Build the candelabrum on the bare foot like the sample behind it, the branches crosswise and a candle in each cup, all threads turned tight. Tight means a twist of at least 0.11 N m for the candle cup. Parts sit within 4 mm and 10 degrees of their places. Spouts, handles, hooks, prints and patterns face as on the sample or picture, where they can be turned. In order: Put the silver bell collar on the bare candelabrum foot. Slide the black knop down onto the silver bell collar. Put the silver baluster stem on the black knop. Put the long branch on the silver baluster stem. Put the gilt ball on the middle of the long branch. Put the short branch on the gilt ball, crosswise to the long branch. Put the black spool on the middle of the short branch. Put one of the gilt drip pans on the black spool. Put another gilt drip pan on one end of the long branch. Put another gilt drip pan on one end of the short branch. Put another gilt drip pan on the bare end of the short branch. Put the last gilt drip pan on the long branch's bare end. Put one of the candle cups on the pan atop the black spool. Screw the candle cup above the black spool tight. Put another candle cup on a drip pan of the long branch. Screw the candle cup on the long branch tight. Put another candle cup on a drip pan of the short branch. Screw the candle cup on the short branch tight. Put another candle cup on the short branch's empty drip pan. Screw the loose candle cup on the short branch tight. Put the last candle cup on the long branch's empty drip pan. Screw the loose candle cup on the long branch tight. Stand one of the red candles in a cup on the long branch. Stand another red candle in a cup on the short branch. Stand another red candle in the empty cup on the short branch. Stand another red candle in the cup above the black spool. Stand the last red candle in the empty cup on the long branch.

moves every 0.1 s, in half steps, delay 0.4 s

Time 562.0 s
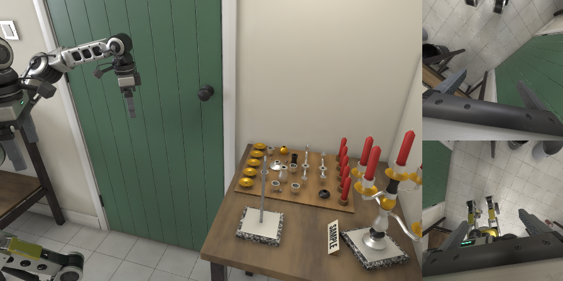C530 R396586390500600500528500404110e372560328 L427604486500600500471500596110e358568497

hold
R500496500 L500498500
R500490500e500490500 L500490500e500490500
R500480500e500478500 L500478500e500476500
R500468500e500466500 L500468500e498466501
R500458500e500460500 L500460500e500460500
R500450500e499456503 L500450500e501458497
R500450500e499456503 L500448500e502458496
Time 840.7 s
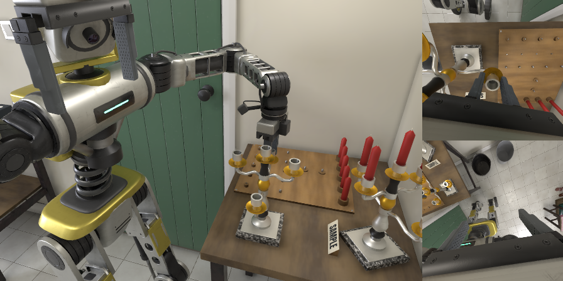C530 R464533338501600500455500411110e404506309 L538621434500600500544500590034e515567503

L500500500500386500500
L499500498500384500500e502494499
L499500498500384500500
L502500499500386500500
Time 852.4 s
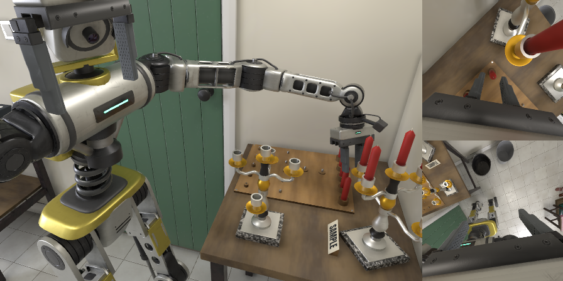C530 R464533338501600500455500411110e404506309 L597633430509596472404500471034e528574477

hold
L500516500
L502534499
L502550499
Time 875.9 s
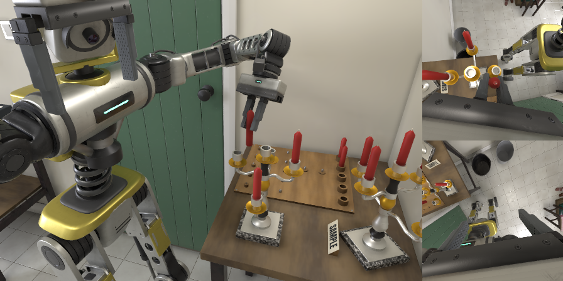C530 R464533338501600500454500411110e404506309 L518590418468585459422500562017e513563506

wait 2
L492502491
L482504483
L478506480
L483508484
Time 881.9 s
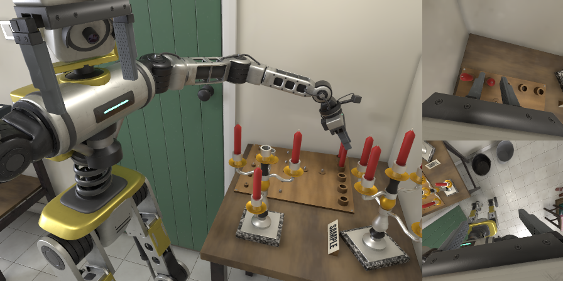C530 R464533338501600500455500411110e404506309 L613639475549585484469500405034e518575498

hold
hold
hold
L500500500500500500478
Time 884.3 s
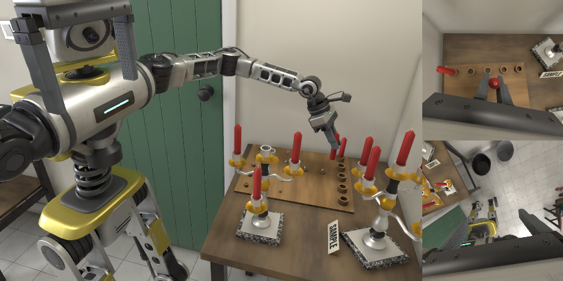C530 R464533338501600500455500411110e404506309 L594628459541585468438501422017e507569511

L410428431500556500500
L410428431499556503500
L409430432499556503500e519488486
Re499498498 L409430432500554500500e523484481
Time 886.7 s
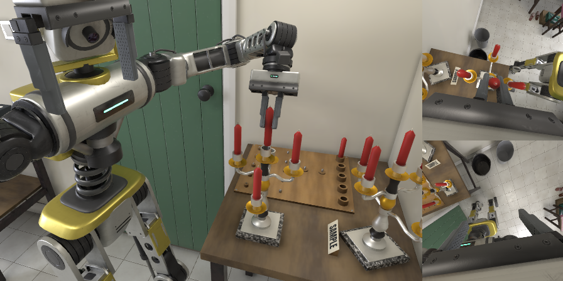C530 R464533338501600500455500411110e404506309 L530584408483585450405500531017e517562500

L501530497
L501530497
L501522497
hold
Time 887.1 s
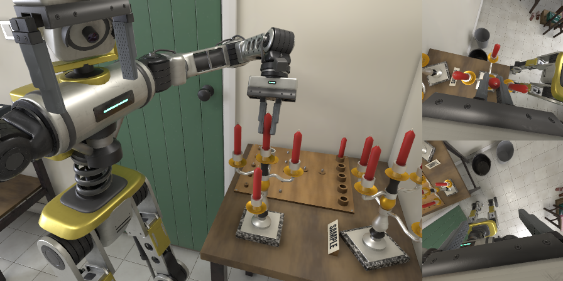C530 R463533338501600500455500411110e404506309 L529588407484585450405500531017e517562500

hold
L502508499
L501502497501500502518
hold
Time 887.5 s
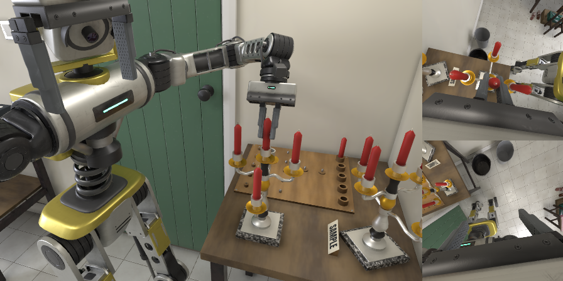C530 R463533338501600500455500411110e404506309 L529590407484585450405501531017e517563501

L500498500
hold
L501496502
L504484510
L506470517
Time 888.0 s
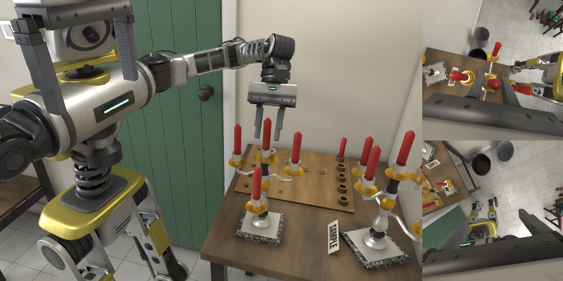C530 R464533338501600500454500411110e404506309 L529591407483585450405500531035e517563500

L506470522
L509480523
L518500536
L526518554500498500500
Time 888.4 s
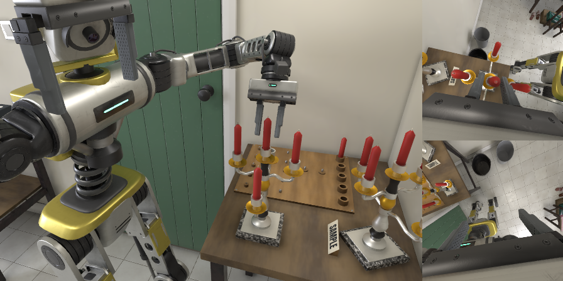C530 R464533338501600500455500411110e404506309 L530587409483585450405500531035e516562501

L540536576500490500500
L554544591498480501500
L566550596496462500500
L572550594496446500500
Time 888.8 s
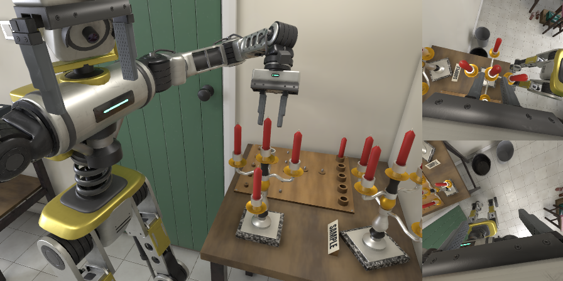C530 R464533338501600500455500411110e404506309 L532586415484585450405500531035e514562504

L577550594494436499500
L582550591494432499500
L587552587493428497500
L590550585493426497500e473498517
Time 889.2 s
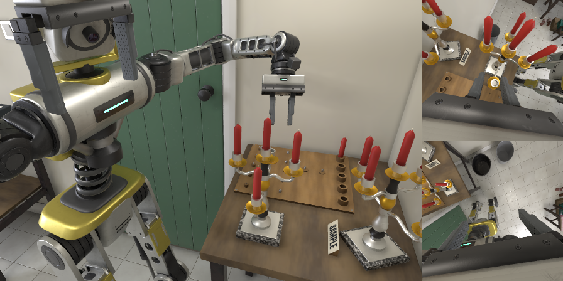C530 R464533338501600500455500411110e404506309 L545595434494584446401500510035e503563515

L595550585493426497500e486504508
L598550583494424494500e503506501
L601552576496424493500
L603550572496426493500
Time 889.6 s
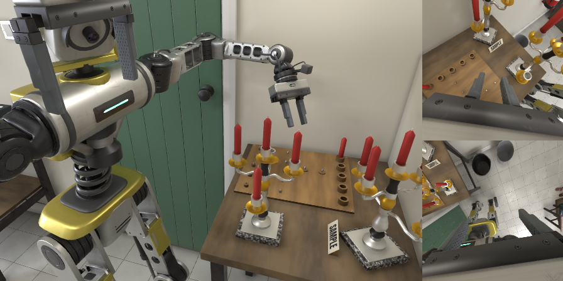C530 R464533338501600500454500411110e404506309 L563606453523581446408500460035e491561523

L606550569496428493500
L608550565498430492500
L606546557499436494500
L598542548499444494500e569530444
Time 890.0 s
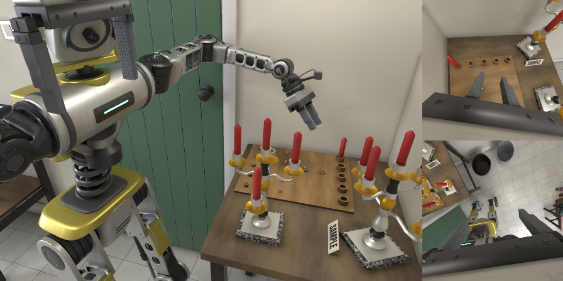C530 R464533338501600500455500411110e404506309 L584617471552578464443500418035e490563523

L580534535501456494500e561526443
L559522523501470494500e544520454
L538514512501484497500e531514467
L522508505
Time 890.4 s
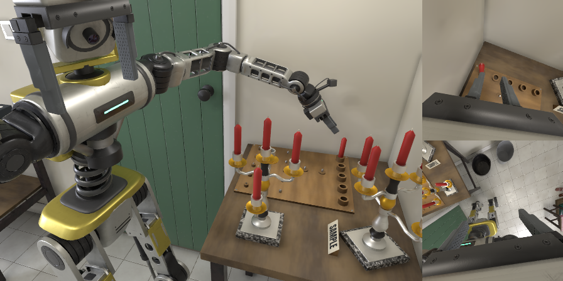C530 R464533338501600500455500411110e404506309 L606627485566575492488499401035e502568515

L512504500500498500500
hold
hold
hold
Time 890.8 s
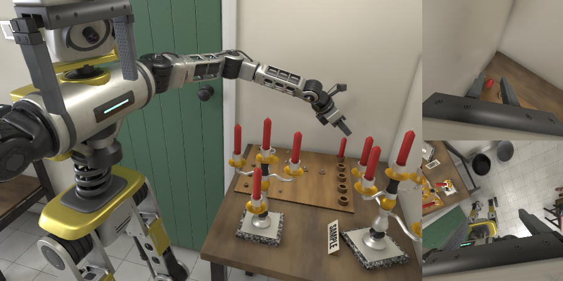C530 R464533338501600500454500411110e404506309 L617632490568573505507500400035e512572506

hold
L499516498
L501534497
L500552500
L501558502
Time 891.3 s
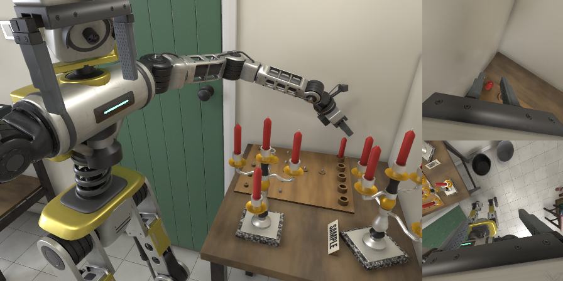C530 R464533338501600500455500411110e404506309 L618633490568573505508500400035e513573504

L500556500
L500548500
L500534500
L500522500
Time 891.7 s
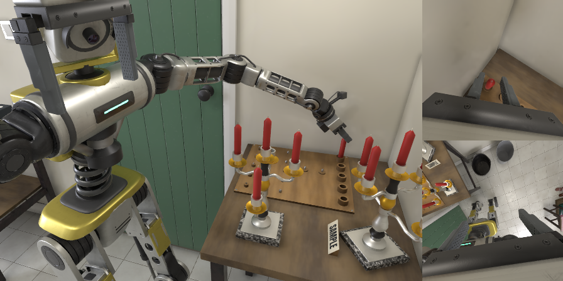C530 R464533338501600500455500411110e404506309 L618642490568573505508500400035e515577502

L500512500
hold
hold
L500498500500500500477
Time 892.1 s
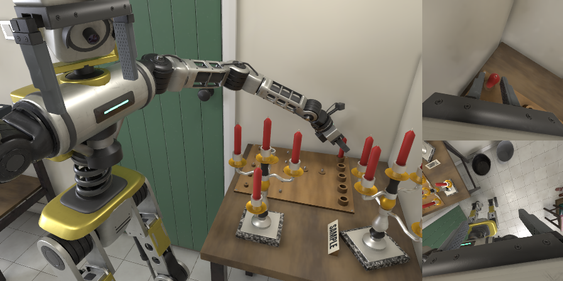C530 R464533338501600500455500411110e404506309 L618650490568573505508500400035e516580499

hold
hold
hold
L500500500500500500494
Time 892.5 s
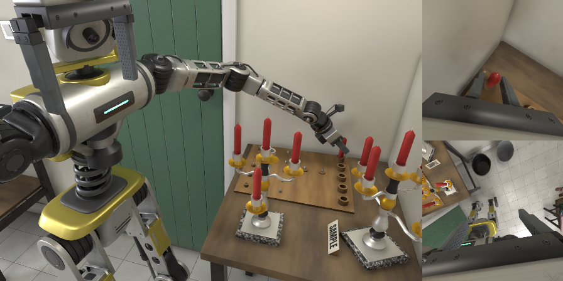C530 R464533338501600500455500411110e404506309 L618651490568573505508500400032e516581498

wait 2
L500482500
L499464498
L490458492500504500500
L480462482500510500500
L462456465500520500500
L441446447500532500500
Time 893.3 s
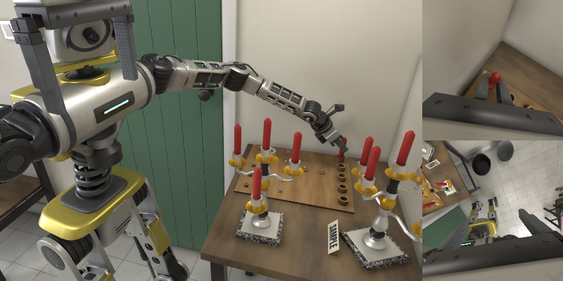C530 R464533338501600500455500411110e404506309 L618650490568573505508500400017e516580499

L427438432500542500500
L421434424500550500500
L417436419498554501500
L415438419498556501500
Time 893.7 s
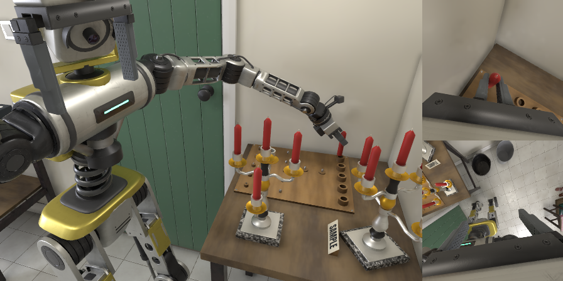C530 R464533338500600500455500411110e404506309 L614640486568573500500500400017e511575506

L412438418500558500500
L409438417500560500500
L409442417498560501500
L409444417498558501500
